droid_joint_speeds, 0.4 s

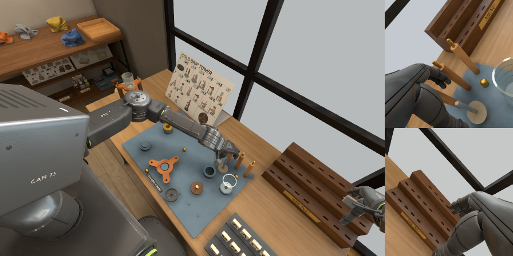R joints 128 80 -115 98 -93 67 -162, 519 -443 335, 0 0 -100, 100 0 0, 81, tips 13 -10 103, 18 89 104, 3 90 105, -11 90 102, -24 88 86. L joints 79 13 -96 87 50 -57 55, 545 -84 121, 0 1 -100, -85 53 1, 68, tips 12 1 105, 20 -80 105, 6 -80 105, -8 -34 56, -18 -33 50. Torso joints 751. Base. Camera 141 -205 820, 48 39 -78, 66 -75 3

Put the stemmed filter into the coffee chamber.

[0.00, 0.00, 0.00, 0.00, 0.00, 0.00, 0.00, 0.00, 0.000, 0.000, 0.000, 0.000, 0.000, 0.000, 0.000, 0.000, 0.000, 0.000, 0.000, 0.000, 0.000, 0.000, 0.000, -0.05, -0.01, -0.02, -0.07, -0.03, 0.06, -0.02, 0.30, 0.000, -0.020, 0.000, 0.000, 0.025, 0.000, 0.000, 0.020, 0.000, 0.000, 0.000, 0.000, 0.000, 0.000, 0.000, 0.000, 0.000, 0.000, 0.000]
